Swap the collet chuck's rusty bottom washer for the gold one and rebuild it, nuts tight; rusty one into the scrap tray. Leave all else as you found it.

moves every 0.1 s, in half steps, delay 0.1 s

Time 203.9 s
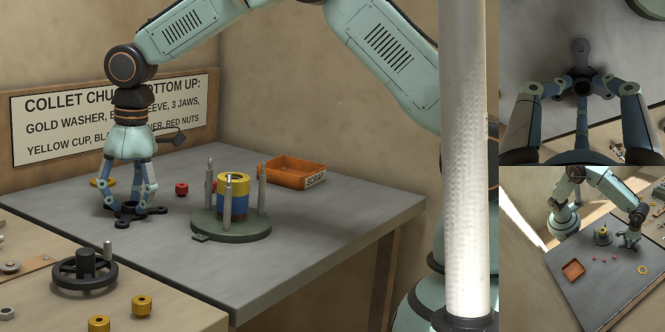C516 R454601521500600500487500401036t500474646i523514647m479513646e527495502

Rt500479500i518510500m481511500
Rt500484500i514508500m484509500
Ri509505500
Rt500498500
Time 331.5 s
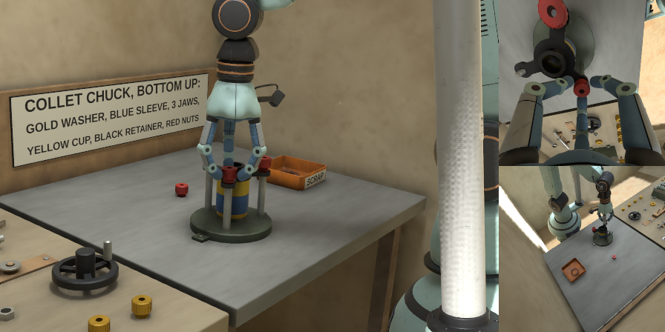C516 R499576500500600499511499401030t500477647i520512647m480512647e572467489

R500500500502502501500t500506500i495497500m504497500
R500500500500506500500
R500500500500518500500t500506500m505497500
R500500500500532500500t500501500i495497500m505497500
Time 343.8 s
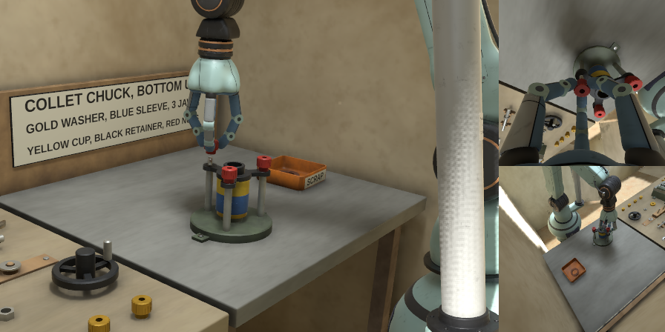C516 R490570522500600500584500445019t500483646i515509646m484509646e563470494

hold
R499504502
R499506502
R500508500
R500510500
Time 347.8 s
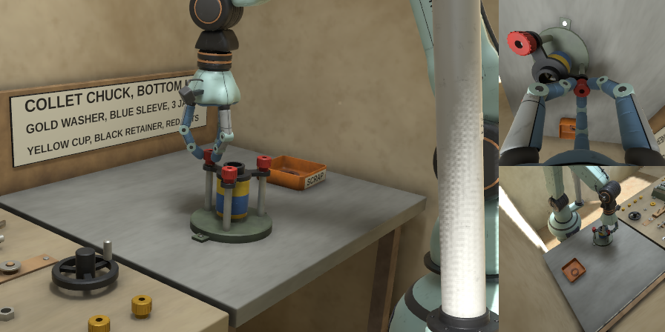C516 R490575522500600500451500587019t500483646i515509646m484508646e561471495

R500500500500608500500
R500500500500608500500
R500500500500608500500
R500500500500608500500
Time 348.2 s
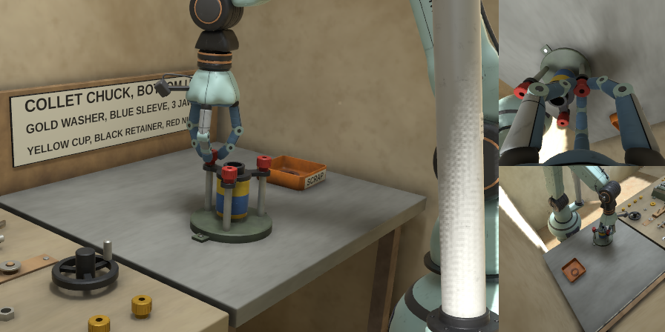C516 R490575522500600500540500592019t500483646i515509646m484508646e561471495

R500500500500606500500
R500500500500606500500
R500500500500608500500
R500500500500608500500
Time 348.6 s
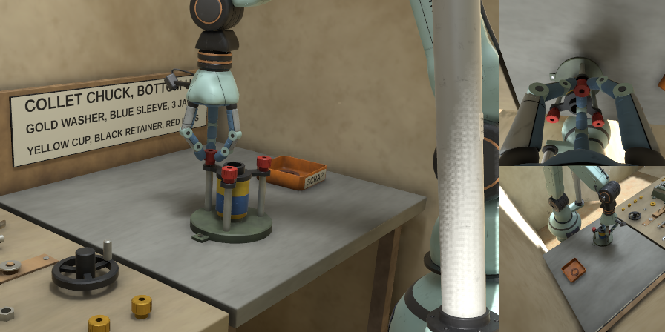C516 R490575522500600500590500544019t500483646i515509646m484508646e561471495

R500500500500602500500
R500500500501562498500
R500500500501522498500
R500500500500504500500
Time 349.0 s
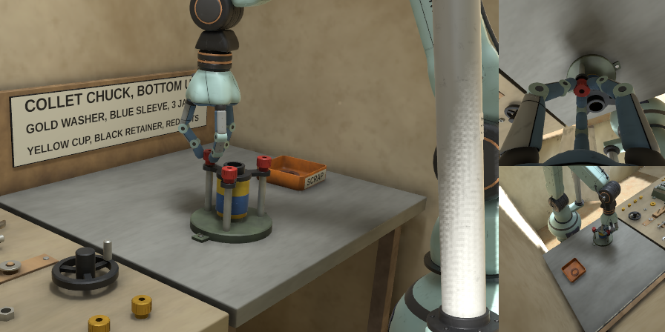C516 R490575522500600500599500486019t500482646i515509646m484508646e561471495

hold
Rt500507497i490495495m509494495
R500500500500496500500t500502499i497498499m503498499
R500500500500486500500t500499500i501501500m499501500
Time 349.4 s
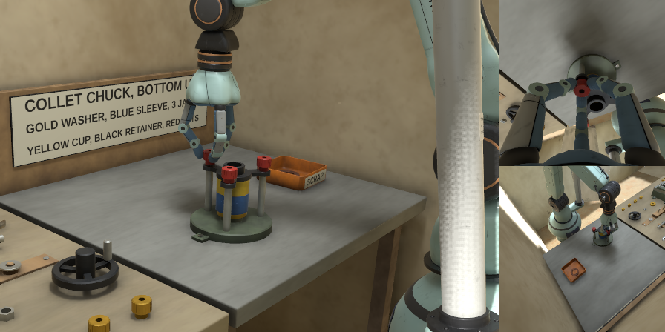C516 R490575522500600500599500487020t500482646i516509646m484509646e561471495

R500500500500450500500t500497500i503502500m497502500
R500500500500412500500
R500502500500394500500t500498500
R500500500500390500500m499501500
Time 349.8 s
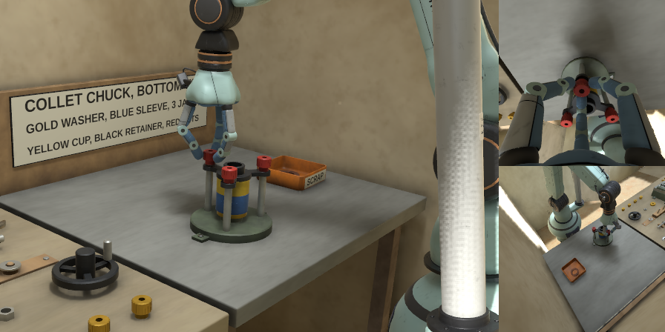C516 R490575522500600500595500532026t500479646i518510646m482510646e561471495

R500500500499388502500t500499500i501501500m499501500
R500500500499390502500t500499500
R500500500502390501500t500499500
R500500500502390501500i501500501
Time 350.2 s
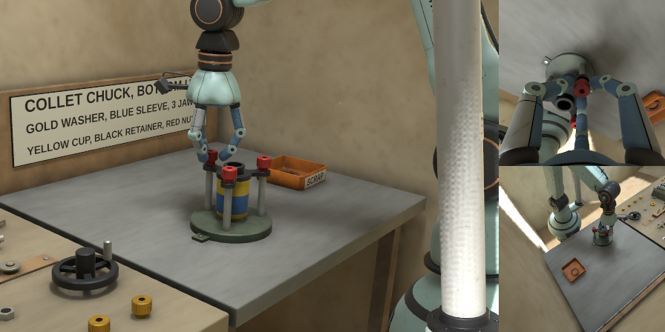C516 R490575522500600500540500592028t500478646i519511646m481511646e561471495

R500500500500390500500
R500500500500392500500t500499500
R499500502500390500500
R500500500500388500500
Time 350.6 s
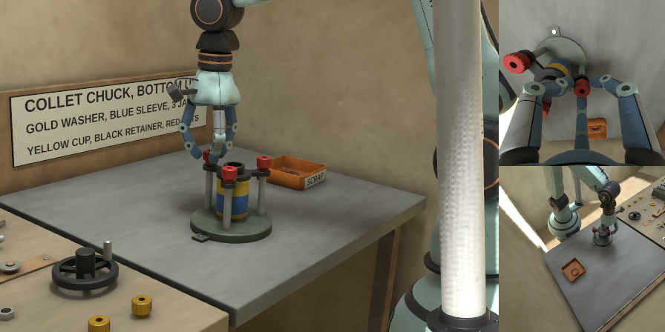C516 R490575522500600500450500587030t500477646i520511647m481511646e561471495

R500500500500390500500
R500500500500390500500
R500500500500390500500
R500500500500390500500
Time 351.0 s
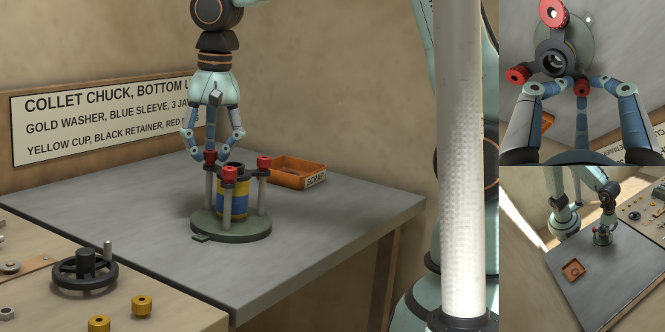C516 R490575522500600500405500532030t500477646i520511647m481511646e561471495

R500500500500390500500
R500500500502392501500
R500500500502390501500
R500500500500390500500
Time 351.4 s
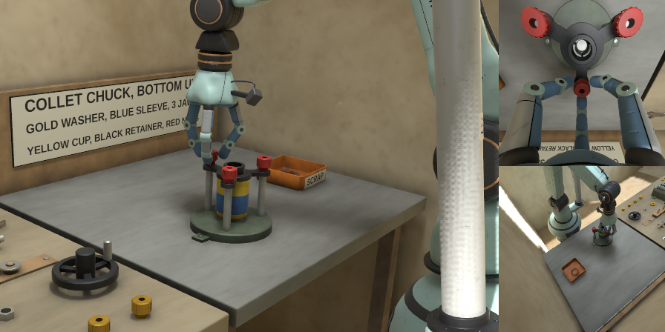C516 R490575522500600500412500452030t500477646i520511647m481511646e561471495

R500500500500390500500
R500500500500390500500
R500500500500390500500
R500500500500390500500
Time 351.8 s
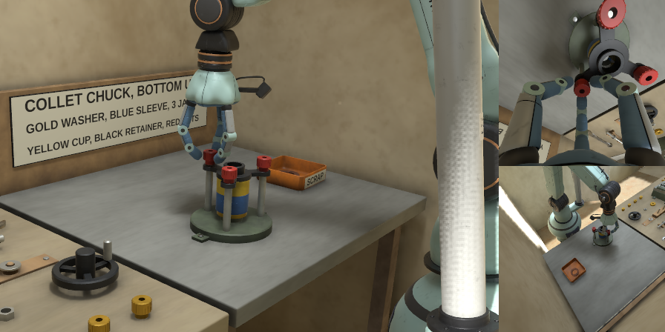C516 R490575522500600500477500403030t500477646i520511647m481511646e561471495

R500500500502390501500
R500500500502390501500
R500500500500390500500
R500500500500398500500
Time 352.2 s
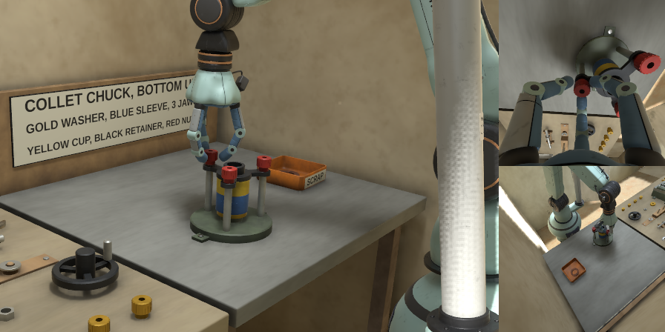C516 R490575522500600500556500417030t500477646i520511647m481511646e561471495

R500500500500436500500
hold
hold
hold
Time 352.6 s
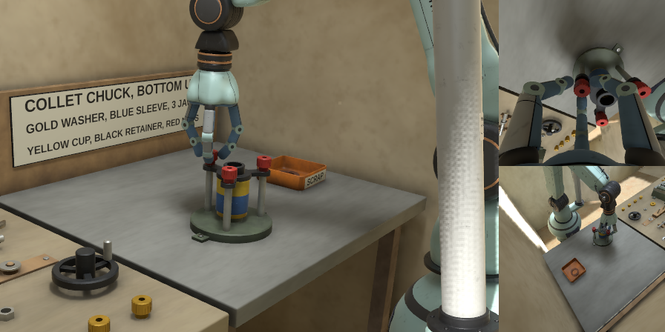C516 R490575522500600500583500445030t500477646i520511647m481511646e561471495

R500500500500502500500t500504501i495497500m503498501
R500500500500506500500
R500500500500516500500t500504500i495497499m504498500
R500500500500532500500t500506500i497499500m505497500
R500500500500564500500t500506500i499500500m501499500
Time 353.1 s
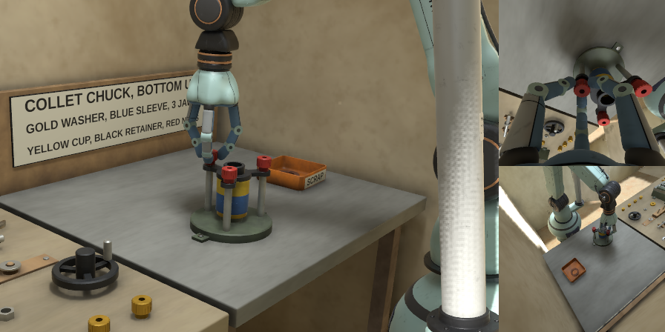C516 R490575522500600500580500440023t500480647i517509647m483510647e561471495

R500500500500592500500t500502499i496499498m503498498
R500502500500604500500t500505496i490495495m508495495
R500502500500606500500t500509494i485492492m513492492
R500500500500606500500t500511495i484492492m514491492
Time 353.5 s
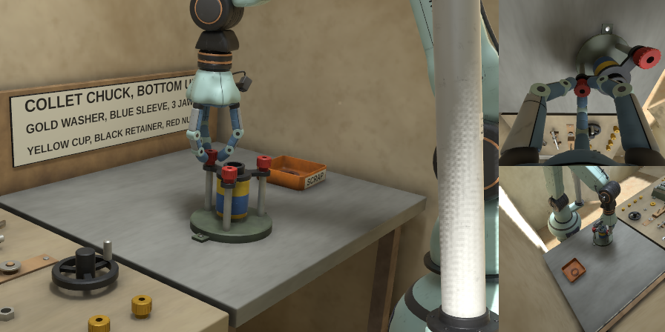C516 R490575522500600500530500405021t500482647i516509647m484510647e561471495

R500498500500608500500
R500498500500608500500
R500500500498606499500
R500500500498608499500
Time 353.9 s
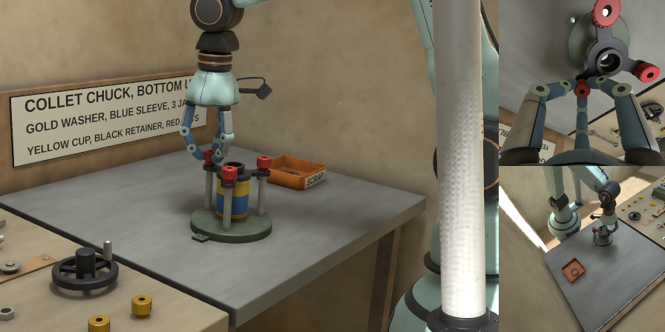C516 R490576522500600500443500418019t500483646i515508646m485509646e561471495

R500498500500608500500
R500498500500608500500
R500500500500608500500
R500500500500606500500
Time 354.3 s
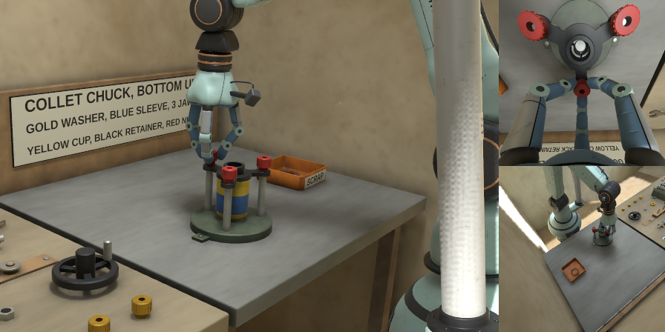C516 R490576522500600500403500475019t500483646i515508646m485509646e561471495

R500498500500608500500
R500500500500608500500
R500500500500610500500
R500498500500608500500
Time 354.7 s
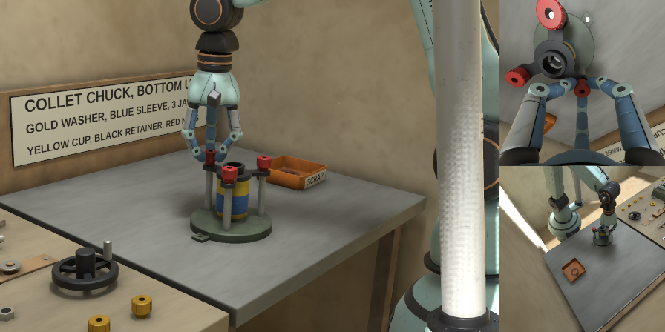C516 R490576522500600500415500553019t500483646i516508646m485509646e561471495

R499500502500608500500
R500500500500608500500
R500498500500606500500
R500500500500608500500
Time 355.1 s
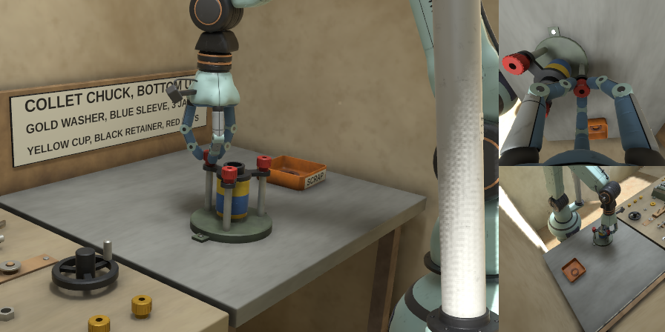C516 R490576522500600500480500598019t500483646i515508646m485509646e561471495

R500500500500608500500
R500500500500608500500
R500500500500608500500
R500500500500608500500i485494492m513492493
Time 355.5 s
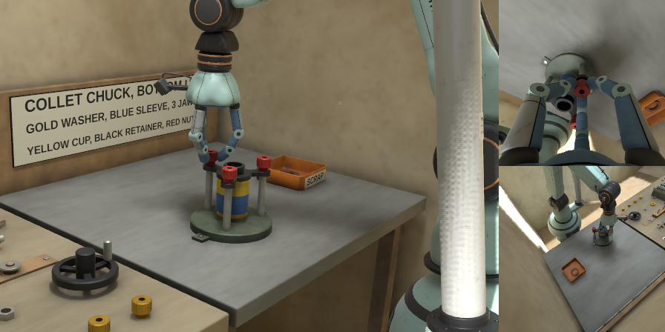C516 R490576522500600500565500576019t500483646i515508646m485509646e561471495

R500500500500608500500
R500500500500608500500
R500500500500602500500
R500498500500562500500
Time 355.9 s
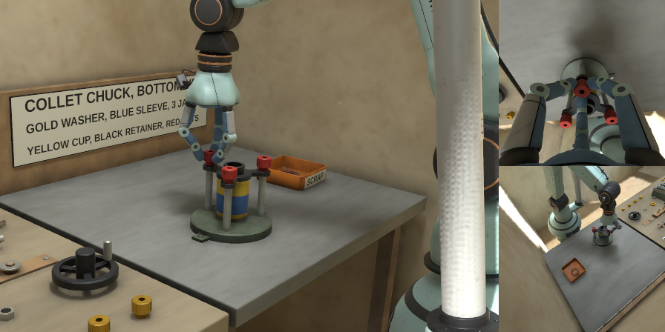C516 R490576522500600500599500514019t500483646i515508646m485509646e561471495

R500498500500522500500
hold
hold
hold
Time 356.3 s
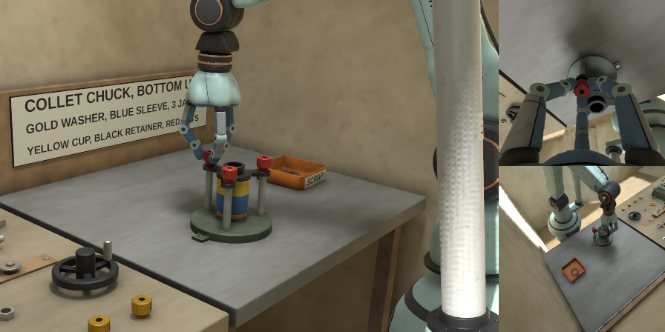C516 R490576522500600500599500486019t500483646i515508646m485509646e561471495

hold
R500500500500496500500t500505498i492497497m507496497
R500500500500486500500t500499500i500499500m501500500
R500498500500450500500t500498500i502501500m498501500
R500500500500412500500t500496500i504502500m497502500
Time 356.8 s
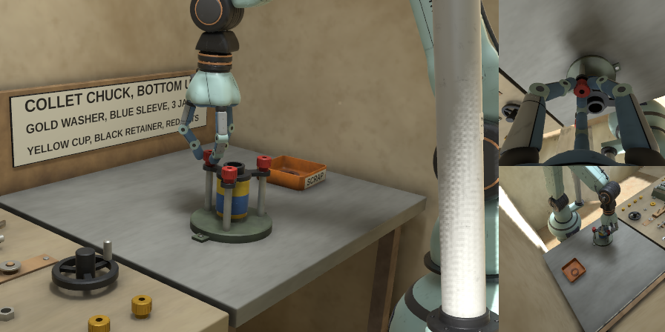C516 R490576522500600500600500496021t500482647i516509647m483509647e561471495

R500500500500394500500
R500500500500390500500m498502500
R500500500500388500500t500498500i502501500m499501500
R500500500500388500500
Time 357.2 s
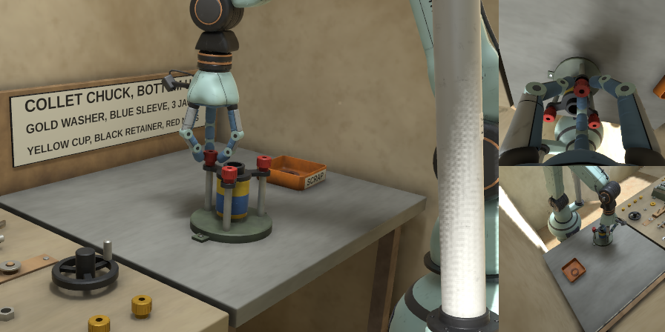C516 R490576522500600500566500575029t500478647i519511647m481511647e561471495

R500500500500390500500
R500500500500392500500
R500500500500392500500
R500500500500390500500
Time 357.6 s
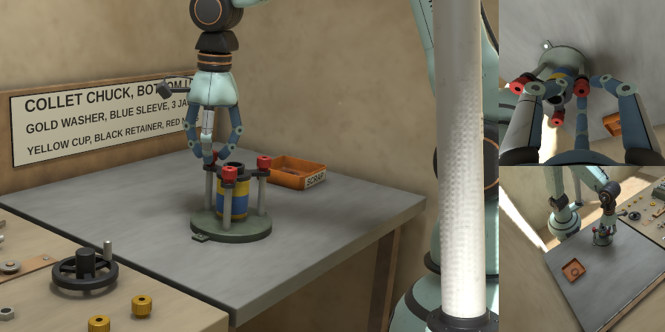C516 R490576522500600500499500600030t500477647i520511647m481511647e561471495

R500500500500390500500
R500500500500392500500
R500500500500390500500
R500500500500390500500
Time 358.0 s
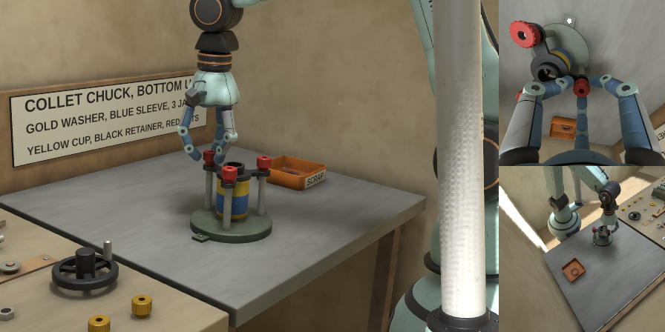C516 R490576522500600500426500567030t500477647i520511647m481511647e561471495

R500500500500390500500
R500500500500392500500
R500500500500390500500
R500500500500388500500
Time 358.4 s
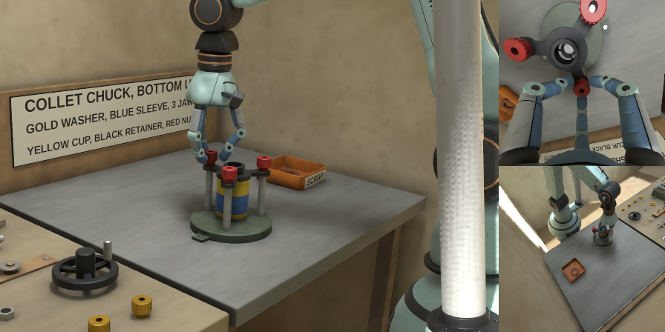C516 R490576522500600500400500490030t500477647i520511647m481511647e561471495

R500500500500390500500
R500500500500392500500
R500500500500390500500
R500500500500392500500
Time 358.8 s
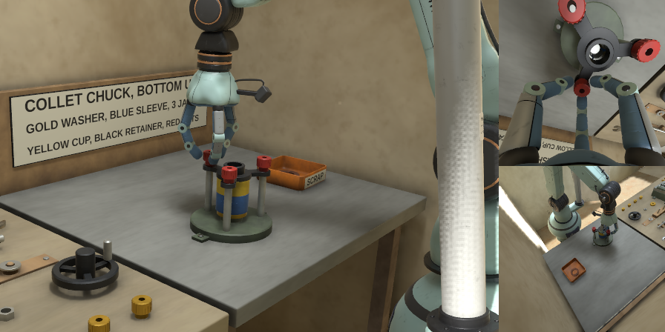C516 R490576522500600500449500414030t500477647i520511647m481511647e561471495

R500500500500392500500
R500500500502392501500
R500500500501390503500
R501500498500390500500
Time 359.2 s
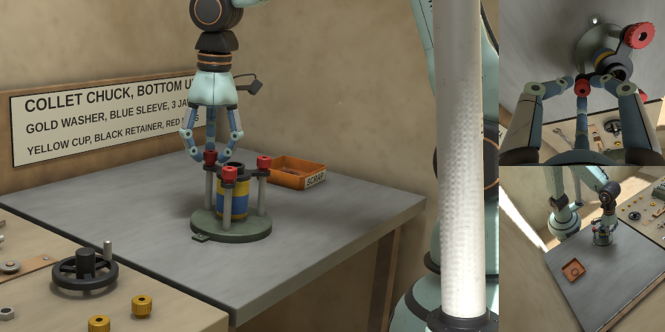C516 R490576522500600500519500402030t500477647i520511647m481511647e561471495

R500500500500390500500
R500500500500398500500
R500500500500436500500
hold
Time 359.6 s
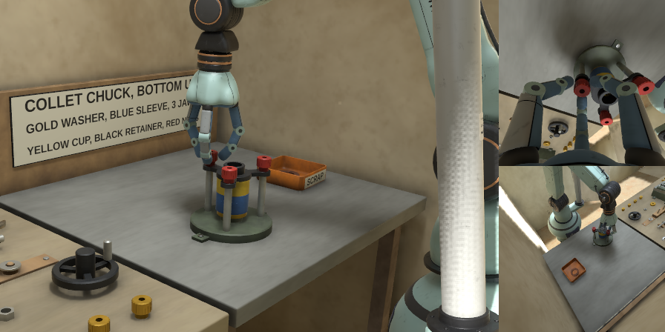C516 R490576522500600500581500442030t500477647i520511647m481511647e561471495

hold
hold
R500500500500502500500t500505500i495497500m504497500
R500500500500506500500
R500500500500516500500t500505500i495497500m504497500
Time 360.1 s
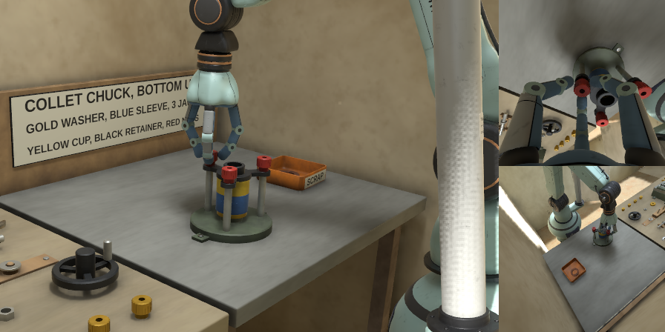C516 R490576522500600500583500445029t500478647i520511647m481511647e561471495

R500500500500532500500t500505500i495497500m505498500
R500500500500564500500t500502499i496498498m503498499
R500502500500592500500t500506497i490496495m508495496
R500502500500606500500t500510494i485493491m513492492
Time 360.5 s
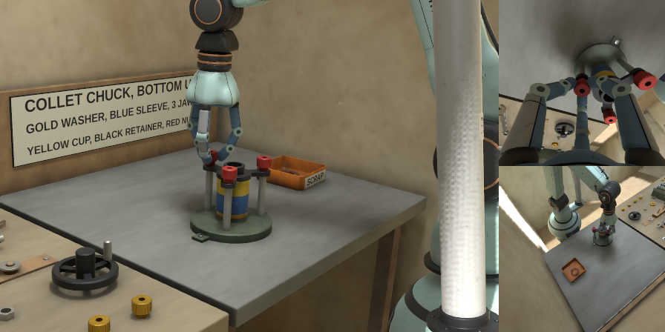C516 R490575522500600500558500418021t500482647i517509648m484510647e561471495

R500500500500608500500t500511495i485493492m513492492
R500500500500608500500
R500500500500608500500
R500500500498608499500
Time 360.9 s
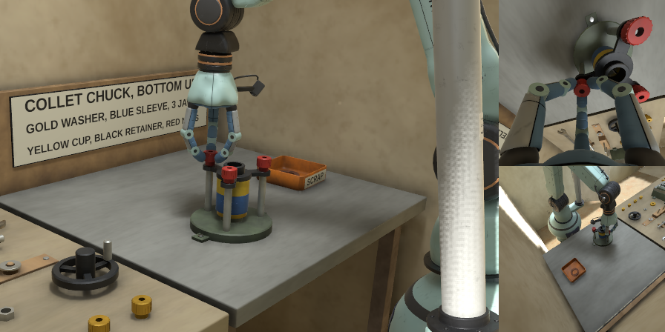C516 R490576522500600500491500400019t500482646i516508646m485509646e561471495

R500500500498610499500m512492493
R500500500500608500500
R500500500500606500500
R500500500500608500500
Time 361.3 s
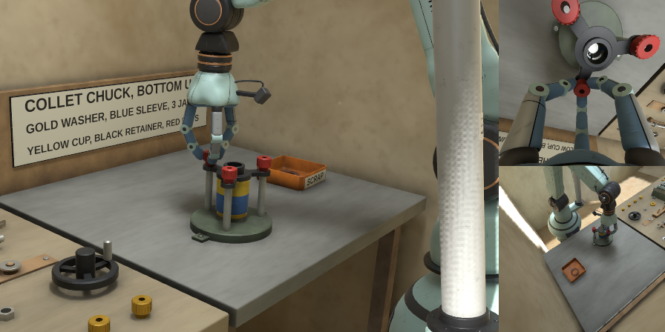C516 R490576522500600500421500438019t500482646i515508646m485509646e561471495

R500500500498610499500
R500500500498606499500
R500500500500606500500
R500500500500606500500
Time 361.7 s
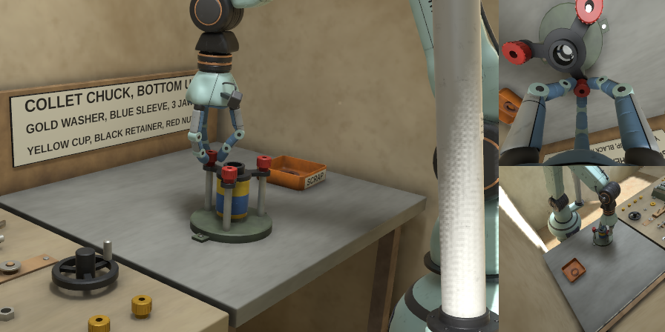C516 R490576522500600500401500515019t500482646i515509646m485508646e561471495

R500500500500610500500
R500500500500610500500
R500500500500608500500
R500500500500608500500
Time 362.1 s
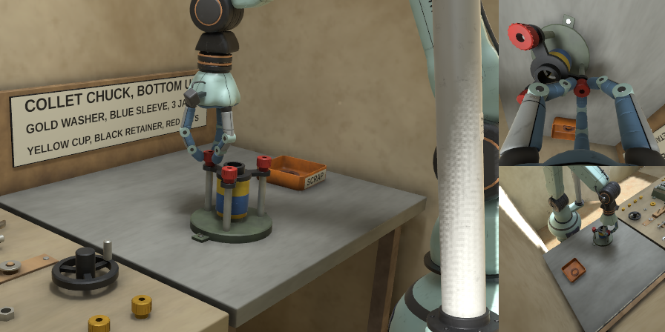C516 R490576522500600500443500582019t500482646i515509646m485508646e561471495

R500500500500606500500
R500500500500606500500
R500500500500608500500
R500500500500610500500
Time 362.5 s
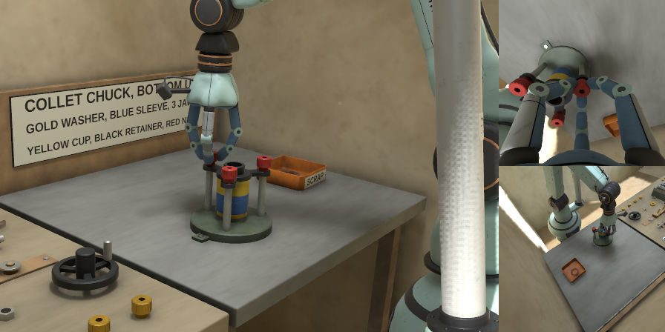C516 R490576522500600500520500598019t500482646i515509646m485508646e561471495

R500500500500608500500
R500500500500608500500
R500500500500608500500
R500500500500608500500
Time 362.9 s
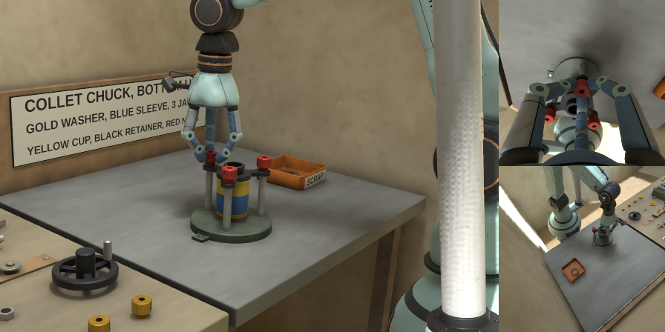C516 R490576522500600500585500552019t500482646i515509646m485508646e561471495

R500500500500600500500
R500500500500562500500
R500500500500522500500
Rt500509496i489494494m510493494
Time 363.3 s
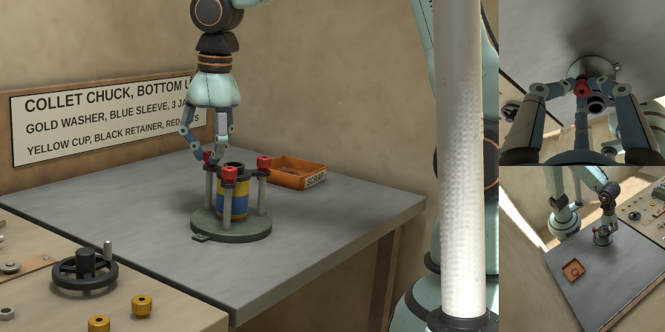C516 R490576522500600500599500487019t500482646i515509646m485508646e561471495

Rt500507497i491495496m508494496
Rt500505498i493496497m506496497
R500498500500496500500t500502499i497499499m502499499
R500498500500488500500t500499500i501500500m499501500
R500500500500452500500t500497500i503501500m498502500
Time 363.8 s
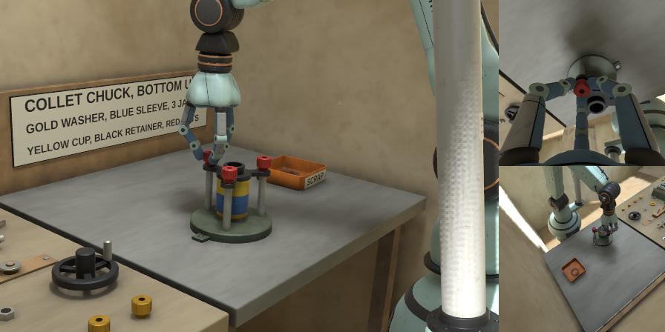C516 R490576522500600500599500488020t500482646i516509647m484509646e561471495

R500500500500416500500t500496500i503502500m497502500
R500500500500400500500
R500500500500398500500i502501500
R500500500500396500500
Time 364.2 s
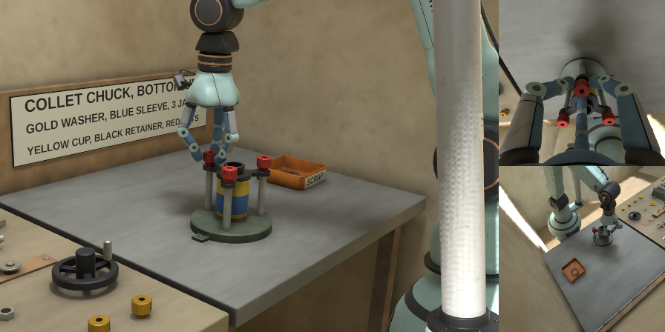C516 R490576522500600500588500548028t500478647i519511647m481511646e561471495

R500500500500396500500
R500500500500396500500
R500500500500396500500
R500500500500396500500m499501500
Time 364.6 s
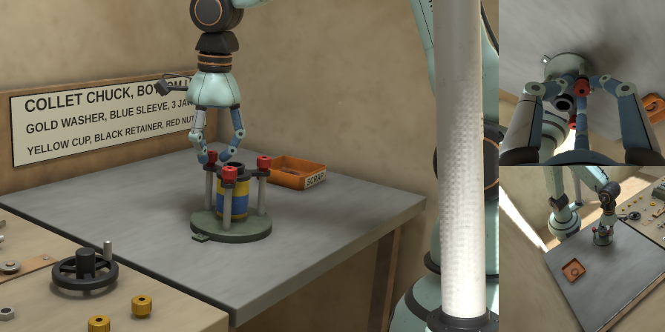C516 R490576522500600500528500596029t500477647i520511647m480511647e561471495

R500500500500396500500
R500500500500396500500
R500500500500398500500
R500500500500396500500
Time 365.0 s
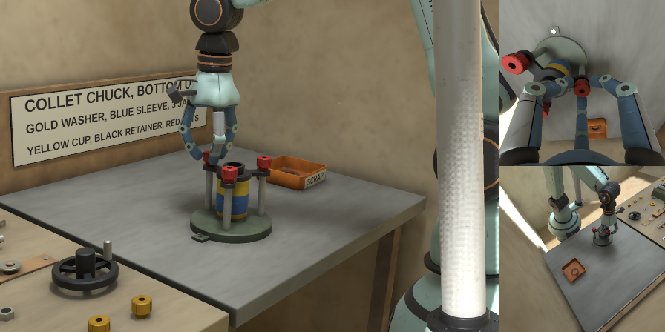C516 R490576522500600500452500588030t500477646i520511647m480512647e561471495

R500500500500396500500
R500500500500396500500
R500500500500396500500
R500500500500396500500
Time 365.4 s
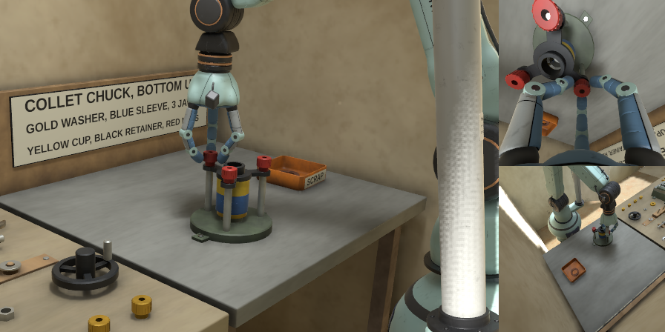C516 R490576522500600500407500538030t500477646i520511647m480512647e561471495

R500500500500396500500
R500500500500396500500
R499500502500396500500
R499500502500396500500
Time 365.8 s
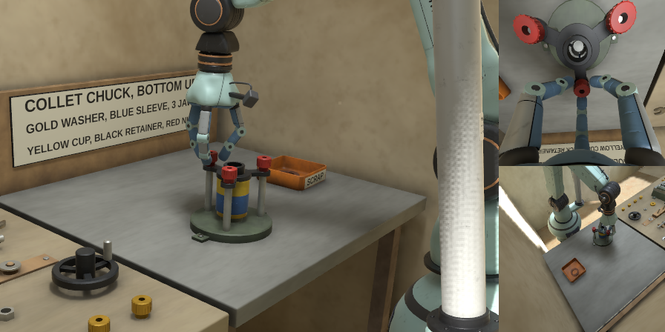C516 R490576522500600500412500452030t500477646i520511647m480512647e561471495

R500500500500396500500
R501500498500396500500
R500500500500404500500
R500500500500442500500
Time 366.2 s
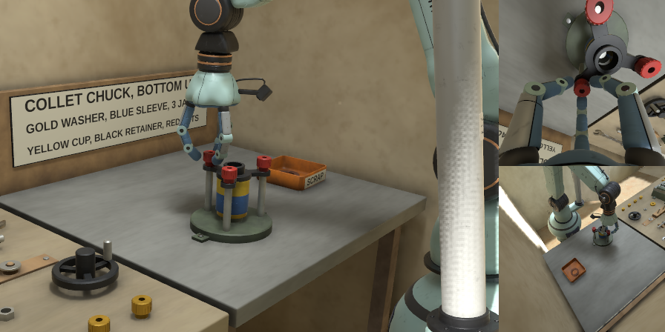C516 R490576522500600500471500404030t500477646i520511647m480512647e561471495

R500500500500480500500
hold
hold
R500500500500502500500t500505500i495497500m504498500
